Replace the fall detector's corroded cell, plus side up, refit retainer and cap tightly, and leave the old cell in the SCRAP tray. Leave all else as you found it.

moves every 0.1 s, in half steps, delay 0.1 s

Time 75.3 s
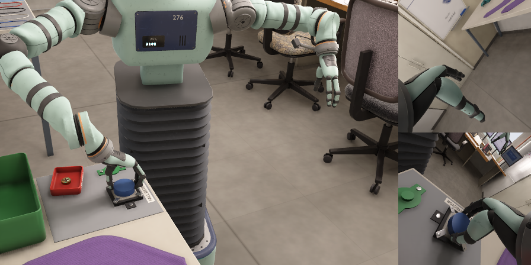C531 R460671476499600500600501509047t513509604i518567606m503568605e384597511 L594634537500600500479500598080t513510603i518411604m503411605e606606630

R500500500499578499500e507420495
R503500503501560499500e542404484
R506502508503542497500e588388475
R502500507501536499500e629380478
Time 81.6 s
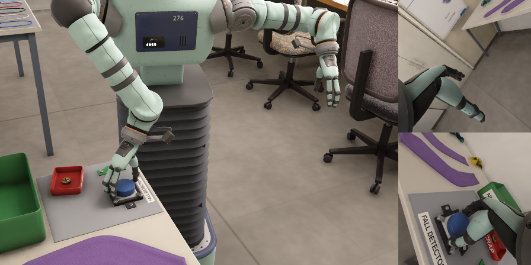C531 R460671475500600500439500421064t513501604i517578606m504577606e430569506 L594634537500600500479500598080t513510603i518411604m503411605e606606630

Rt499502500m500499500
Rt499506500i500496500m500495500
hold
Rt500506500i500496500m500495500
Rt500505500i500496500m500495500
Rt500501500i500496500m500495500
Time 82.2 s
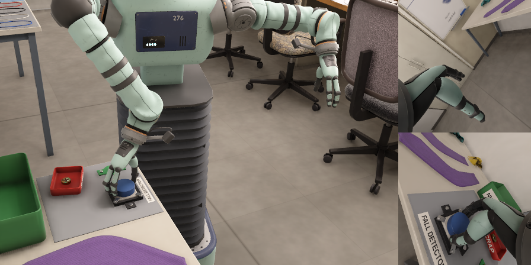C531 R460671475500600500439500421053t513507604i517573606m504572606e430569506 L594634537500600500479500598080t513510603i518411604m503411605e606606630

Ri500496500m500495500
Ri500496500m500500499
Ri500496500
Rt500504500i500499499m500498499
Rt501519498i500491499m500493499
Rt502532494i500482497m500488498
Rt503538490i500477495m500486497
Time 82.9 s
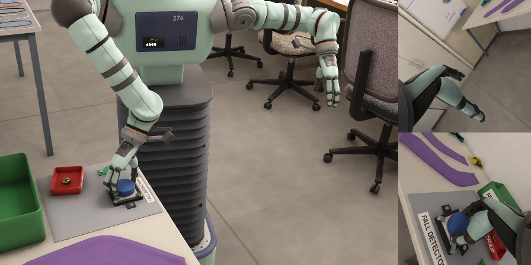C531 R460671475500600500439500421047t513509604i518568605m504569605e430569506 L594634537500600500479500598080t513510603i518411604m503411605e606606630

R497498500500518500500t503536490i499477495
R497498500500540500500t503537489i499476495m500485497
R496498499500568500500
R494498500499594499500
